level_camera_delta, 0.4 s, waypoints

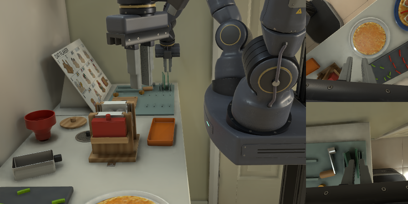R 56 363 1438, 1 96 26, 100 0 -3, 9. L -28 162 563, 0 100 0, -68 0 -74, 19. Base. Camera 1304, -1 34 94, 100 4 0

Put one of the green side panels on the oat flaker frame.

R500518505500500500501 L500500501 B500500500
